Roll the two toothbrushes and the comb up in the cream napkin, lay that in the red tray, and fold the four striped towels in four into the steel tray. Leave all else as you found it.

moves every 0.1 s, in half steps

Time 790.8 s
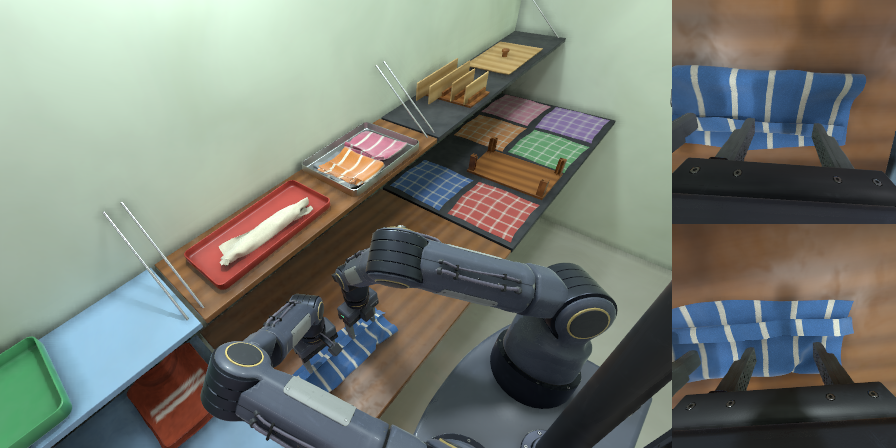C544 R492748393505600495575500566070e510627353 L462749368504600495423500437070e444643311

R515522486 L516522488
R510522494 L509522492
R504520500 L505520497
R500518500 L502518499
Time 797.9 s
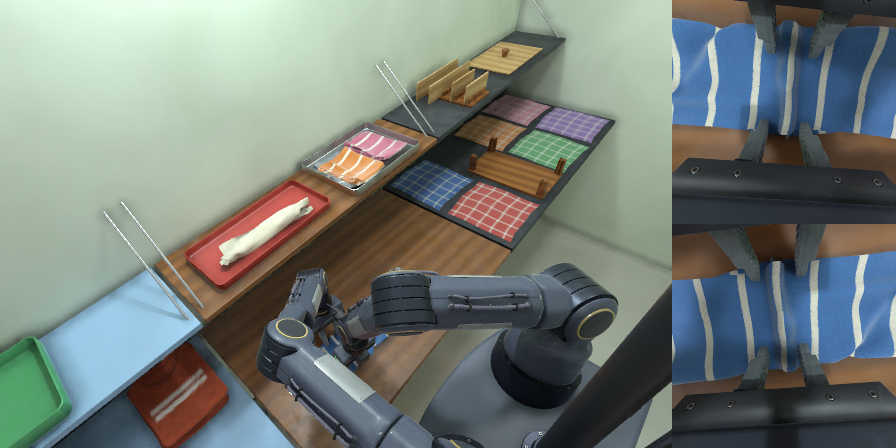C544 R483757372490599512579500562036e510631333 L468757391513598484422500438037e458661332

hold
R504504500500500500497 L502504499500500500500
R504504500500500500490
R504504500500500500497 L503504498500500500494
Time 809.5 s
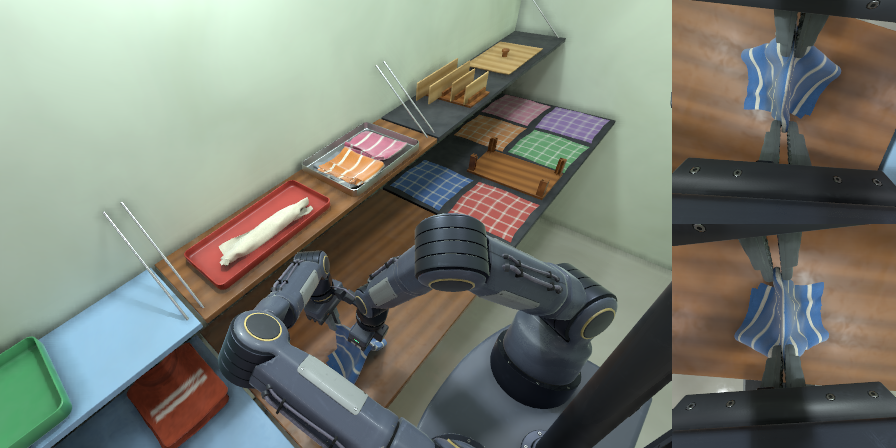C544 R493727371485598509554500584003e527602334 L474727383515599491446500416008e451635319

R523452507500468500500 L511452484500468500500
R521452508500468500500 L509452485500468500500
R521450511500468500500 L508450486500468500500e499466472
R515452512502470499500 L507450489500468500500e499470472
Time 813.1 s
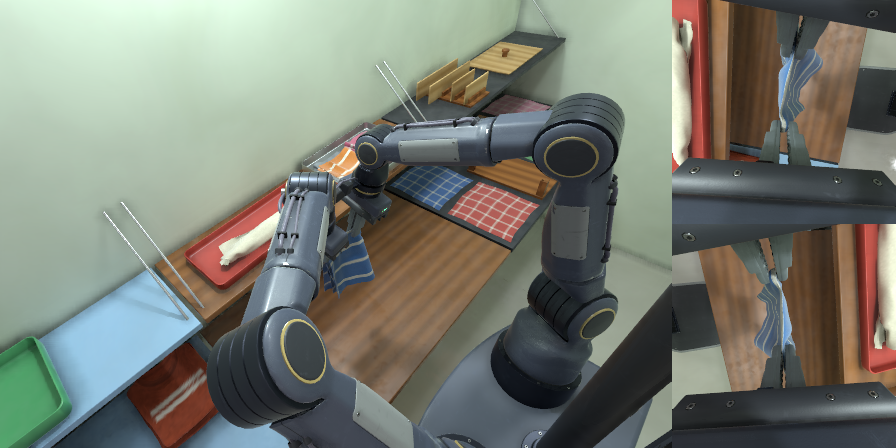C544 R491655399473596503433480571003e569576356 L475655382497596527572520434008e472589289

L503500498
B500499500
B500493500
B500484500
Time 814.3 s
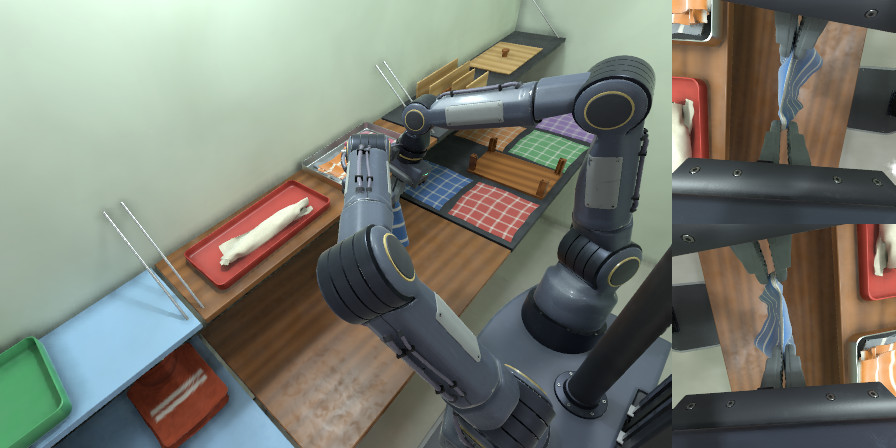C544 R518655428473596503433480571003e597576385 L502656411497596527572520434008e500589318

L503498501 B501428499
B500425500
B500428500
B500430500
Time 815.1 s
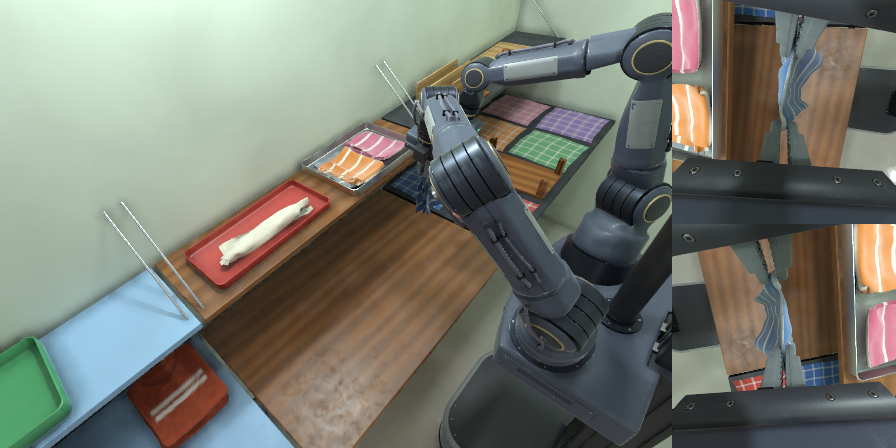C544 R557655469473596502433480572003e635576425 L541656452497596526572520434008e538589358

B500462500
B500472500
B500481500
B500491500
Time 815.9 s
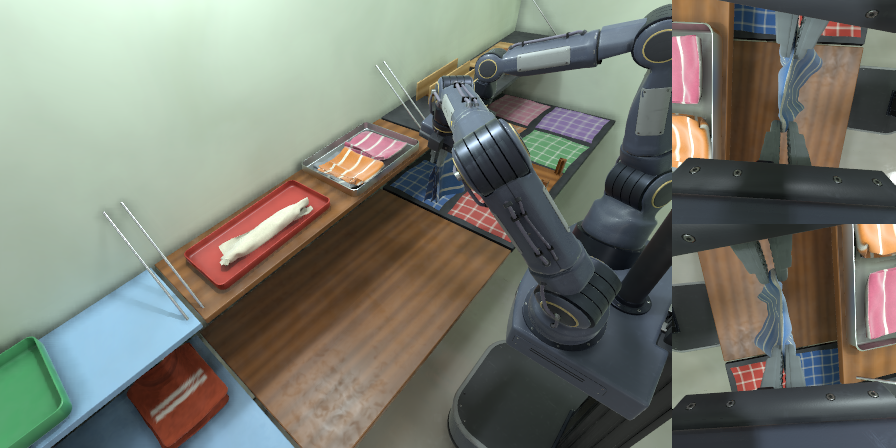C544 R566655478473596503433480571003e644576434 L550656461497596527572520434008e547589368

hold
hold
hold
hold
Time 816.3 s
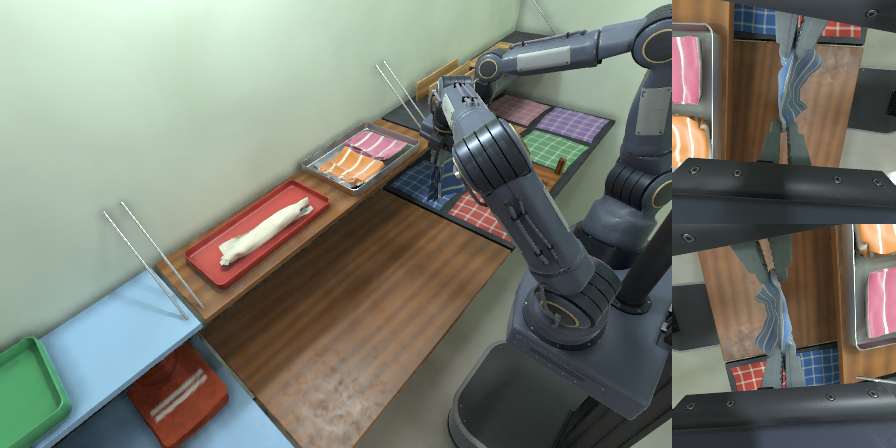C544 R566655478473596503433480571003e644576434 L550656461497596527572520434008e547589368

hold
hold
hold
hold
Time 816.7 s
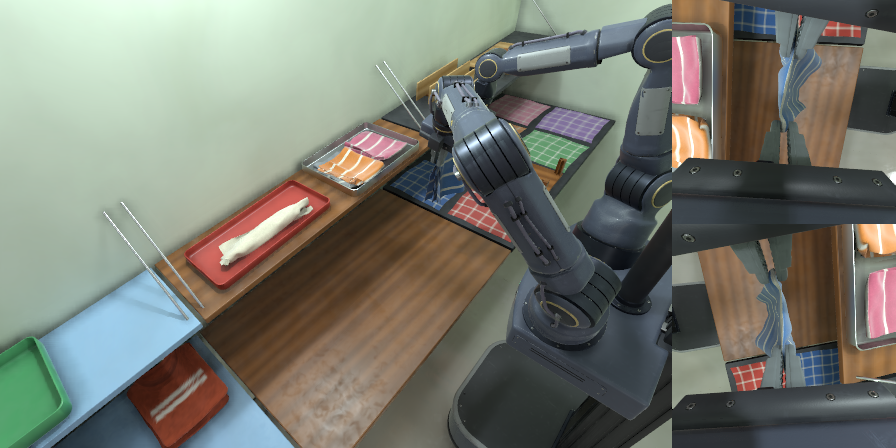C544 R566655478473596503433480571003e644576434 L550656461497596527572520434008e547589368

hold
hold
hold
hold
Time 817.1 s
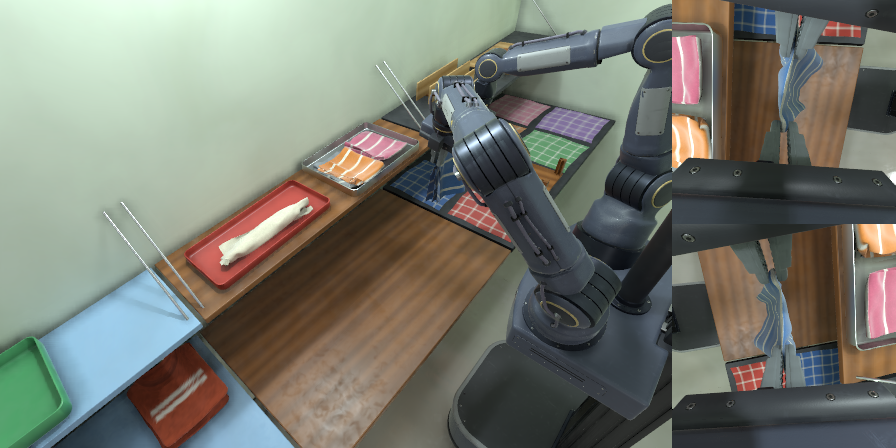C544 R566655478473596503433480571003e644576434 L550656461497596527572520434008e547589368

hold
hold
hold
hold
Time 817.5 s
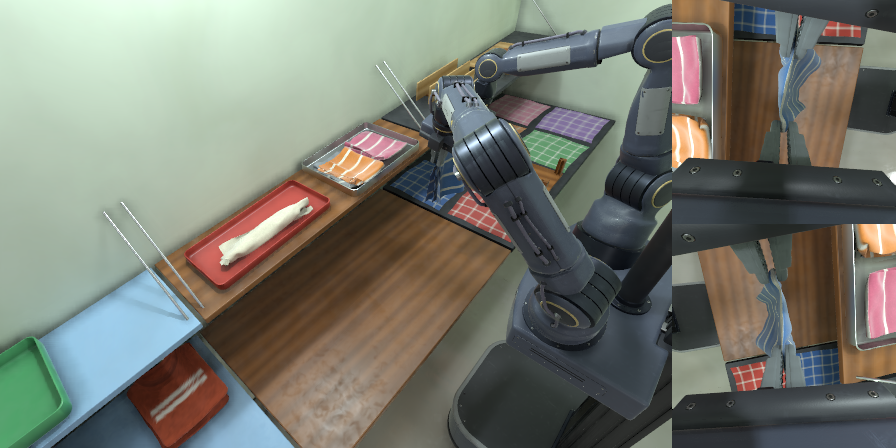C544 R566655478473596503433480571003e644576434 L550656461497596527572520434008e547589368

R497478502507502507500 L498478504507498507500
R493456507514504515500 L491456508514496515500
R490442511519504519500 L489442512519496519500
R488444515519504519500 L487444513519496519500
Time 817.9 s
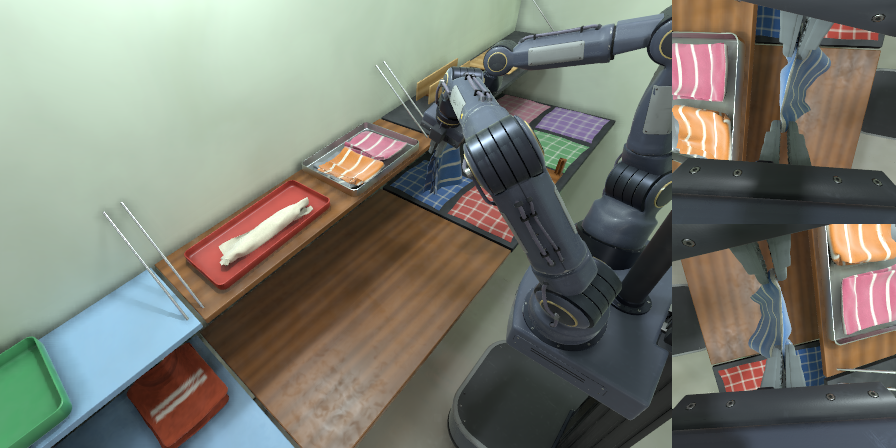C544 R564647480464593512437466570003e649575433 L548647463487593536571534438008e550587365

R482444521519504519500 L482442521519496519500
R479442523519504519500 L479440523517494520500
R475434525519504519500 L474434526519494519500
R473428529520504521500e507498489 L472430527520494521500
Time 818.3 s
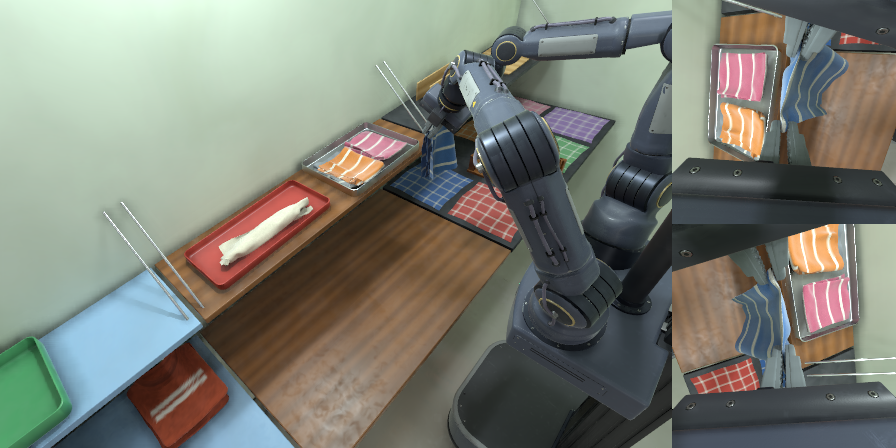C544 R559635485453585525445450567003e654574431 L543635468474585546568550446008e554584363

R467424535521504522500e498500489 L468422532521494522500
R462426538521504522500e489502490 L466424536521494522500
R459442540520504521500e481502496 L462440541520492521500
R458456543520502521500e475502497 L457458541520492521500
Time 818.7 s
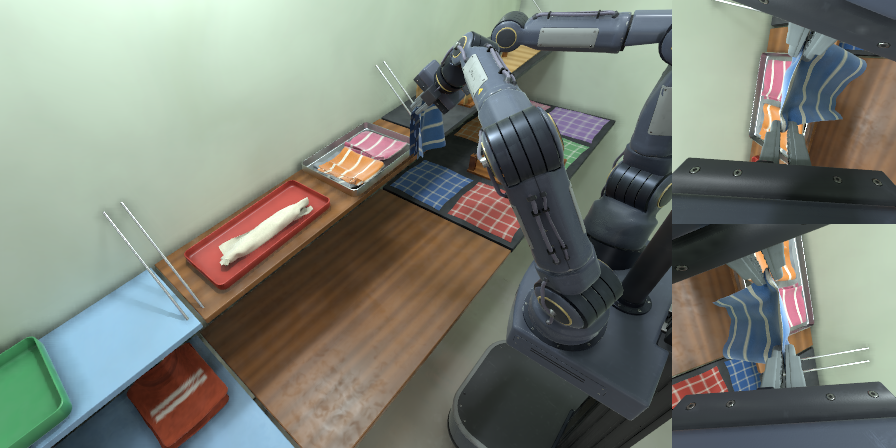C544 R551621493443573538455433559003e652574430 L535621476460572556561567458008e556584365

R457478544515502517500 L457478544515496517500
R455490545510502513500 L456492542512498511497
R450498545509502511500 L452498544510498508500
R450498545509502511500 L450500545508498509500
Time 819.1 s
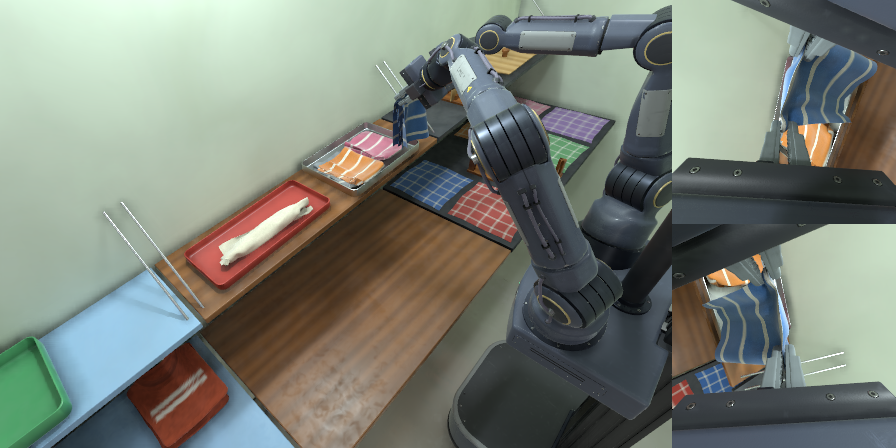C544 R541620503437564544462425554003e644576432 L525620486453564561556575465008e554585371

R449500546508502509500 L450498548508498509500
R450500548508502509500 L448498549508498509500
R448500549508502509500 L448500549508498509500
R450498548509502511500 L450500548509498511500
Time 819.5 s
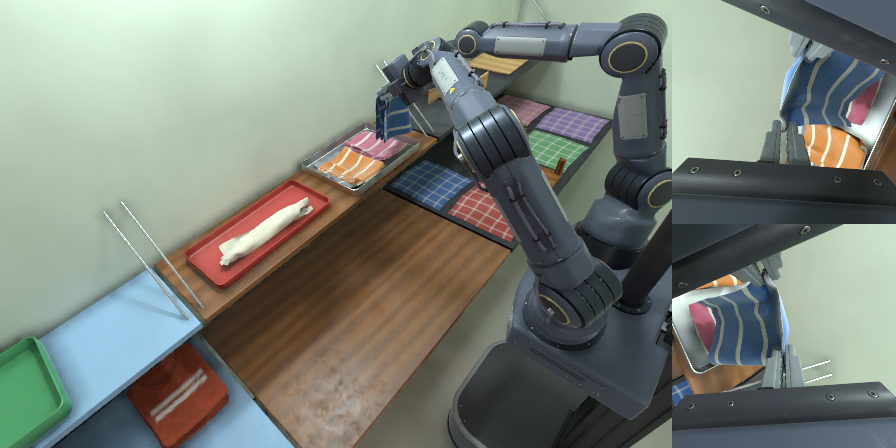C544 R530620513435558548467420551003e633580437 L514620496449558563552580469008e551590380

R453498546509502511500 L453498546510498508500e483532544
R454498543510502508500 L454498543510498508500
R454500540507502507500 L453500541508498509500
R456500542508502509500 L453500541508498509500
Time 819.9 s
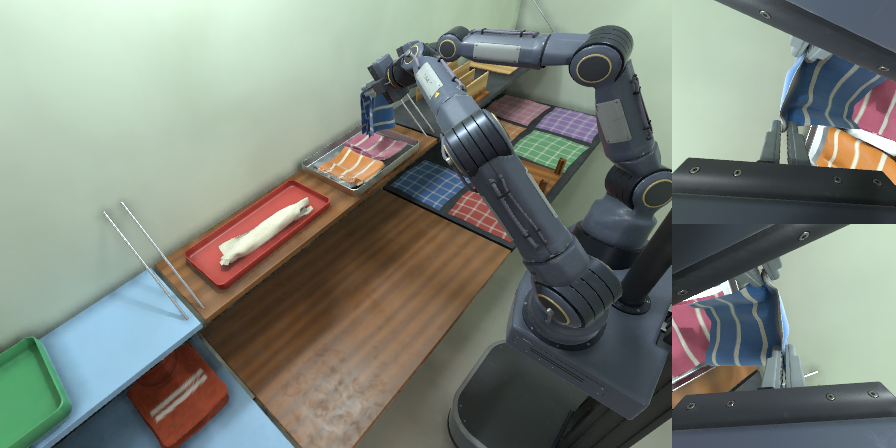C544 R520620522432552552472416547003e623586442 L504620506444551566548584475008e549596389

R457500544508502509500 L457500544507498507500
R455502545507502507500 L455502545507498507500
R454502543507502507500 L456502542507498507500
R456502539507502507500 L456502539507498507500
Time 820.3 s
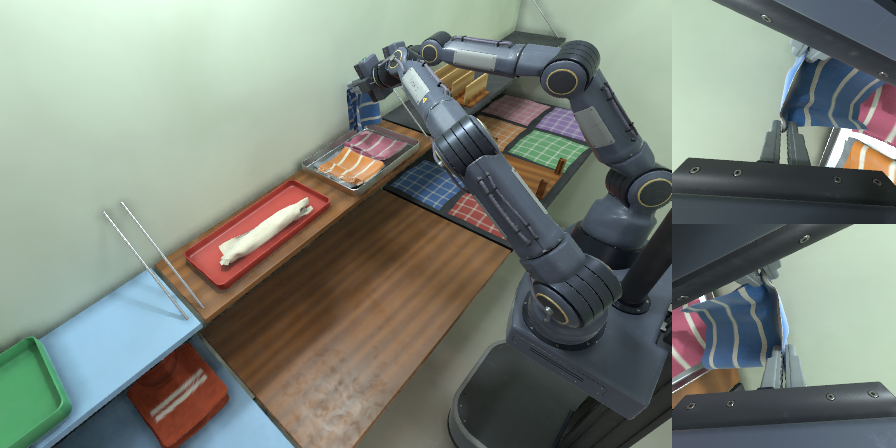C544 R510621532431545556477413543003e614594449 L494621515441545567544587479007e548604399

R462502533508500509500 L463502535507498507500
R469504529508500509500 L469504529508498509500
R479504523508502509500 L478504521508498509500
R485504514507502507500 L485504514507498507500
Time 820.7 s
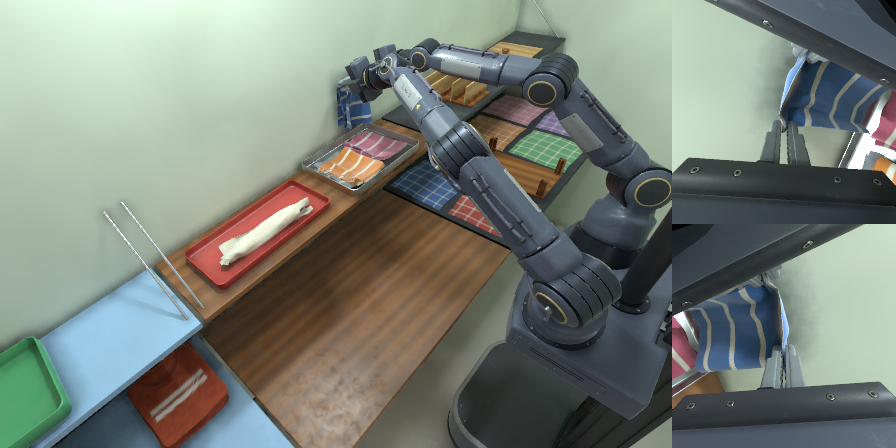C544 R504622538429540558482410539003e608602454 L488622521438539568540590484007e548612407

R493508507 L493510507
R498514504 L497514502
R500518500 L500520500
R501522497 L502522499
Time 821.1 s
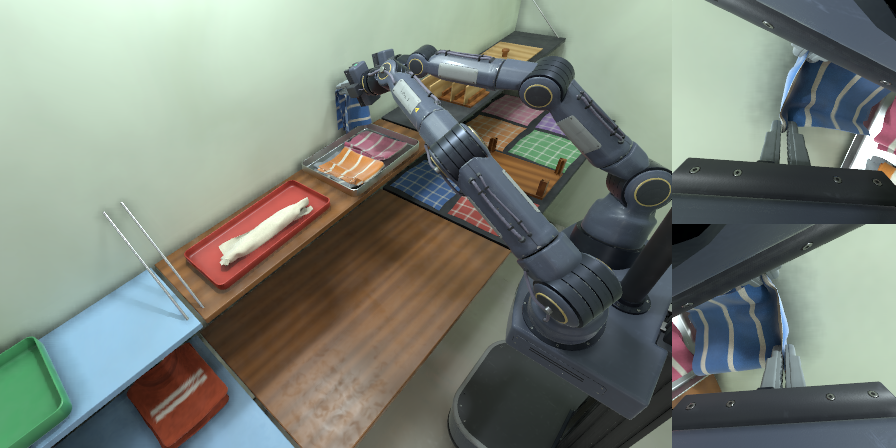C544 R503626539428537559484409538003e606604455 L487626523438537569538591485007e548613408

R501514497 L503514498
L502504496
hold
hold
R503498498
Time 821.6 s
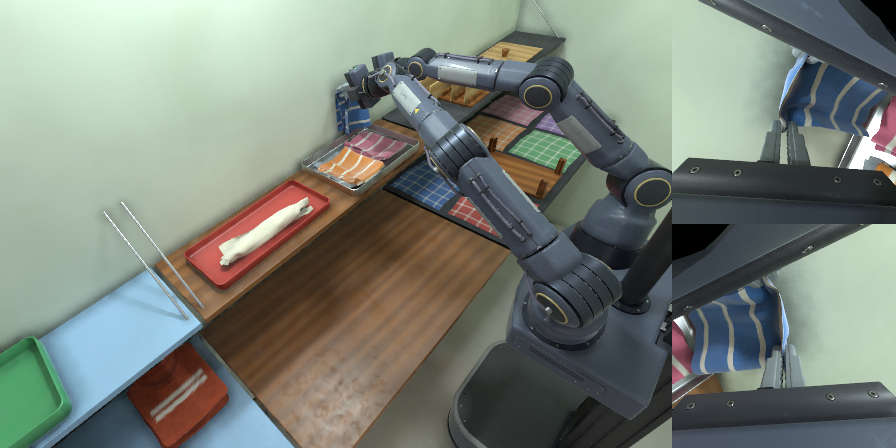C544 R503627539428537559484409538003e606604455 L487627523437537569538591485007e548613408

hold
L502498496
L502496496
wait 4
L502500499
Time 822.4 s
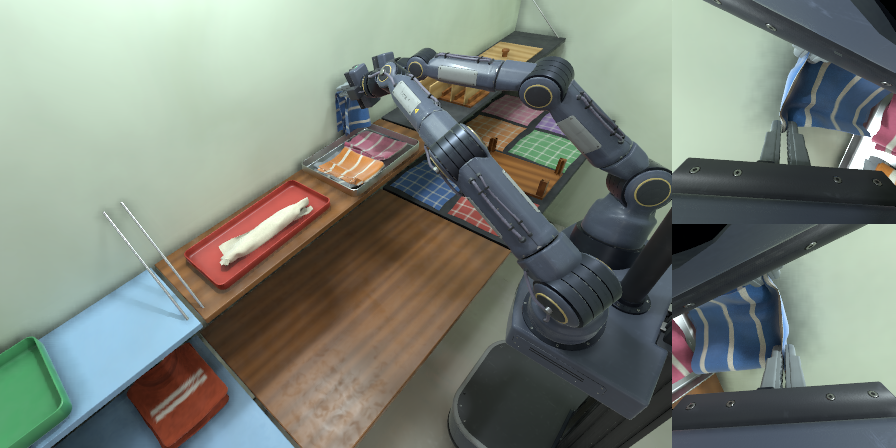C544 R503627539428537559484409538003e606604455 L487627523438537569539591485007e548613408

R502504496500504500500 L499508498501502502500
R501510497500506500500e480514484 L497518499501506502500
R500512496501506502500 L494520499500506500500
R500512496501506502500 L497520499500506500500
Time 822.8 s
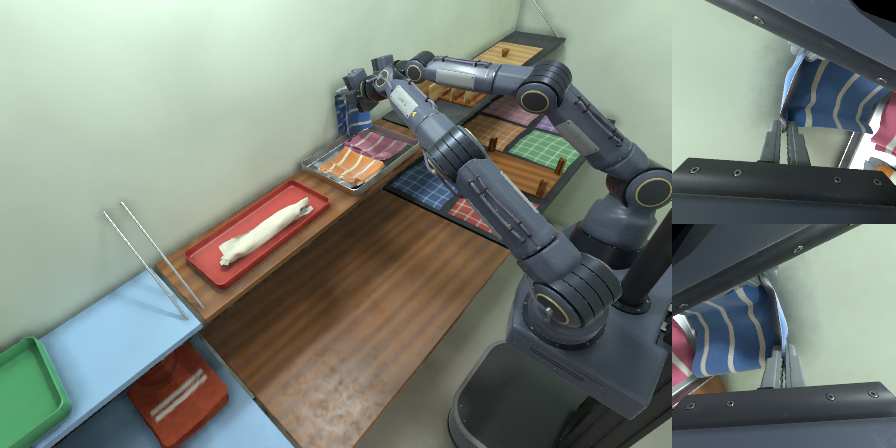C544 R502629539430537561485409538003e604605452 L486630523439537570538591485007e546614407

R502512496500508500500 L502518499500508500500
R505514497 L502518496500508500500
R507512493499504498500 L505514492498504497500
R513512490495500496500 L513512490495502496500
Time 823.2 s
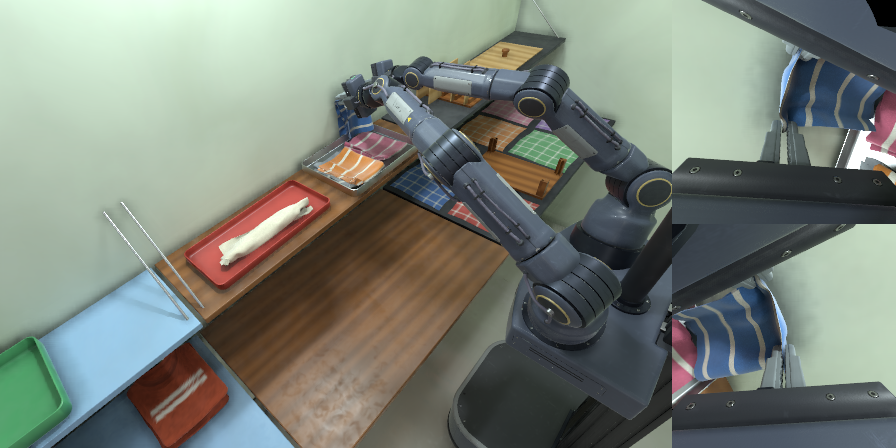C544 R503632539432537564486409539003e602606449 L485633523442537573537591483007e544614405

R518510484494500494500 L518510484495502496500
R523510481494498494500 L522510479494502494500e491492482
R525510475495498496500 L525512475494502494500e492488479
R526512474494498494500 L526512474494500494500e494484480
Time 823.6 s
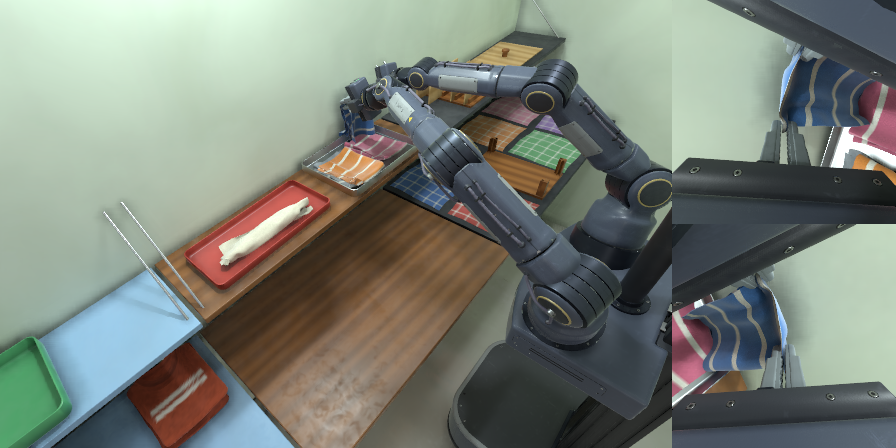C544 R506635535434543561482411543003e605602447 L489636519445543572541589478007e543611401

R529514475494498494500 L529514475494500494500
R529518475493498493500 L530514472493500493500
R530520472493498493500 L531518471493500493500
R531520471493496493500 L531520471491500494500
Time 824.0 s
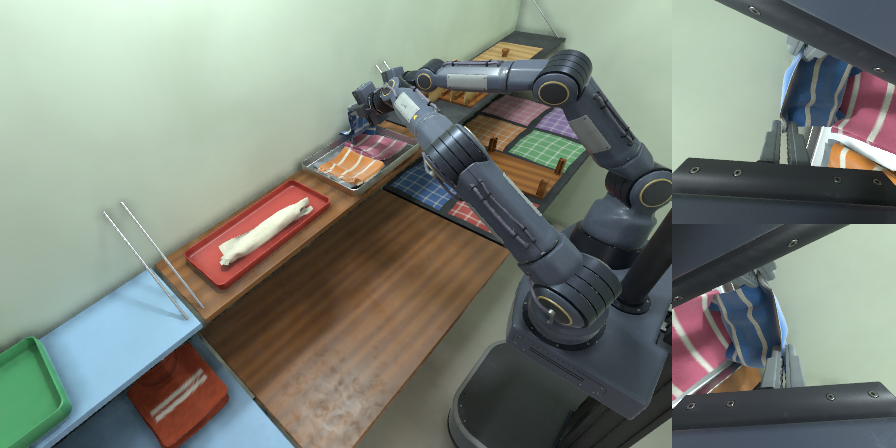C544 R512638530435549558478414546003e609596445 L495640514447548570545586474007e543606396

R531520471491496494500 L533520470491500494500
R531520474492498495500 L531520471493500493500
R528520473494498494500 L530518472494500494500
R526520474493496493500 L526518474494502494500
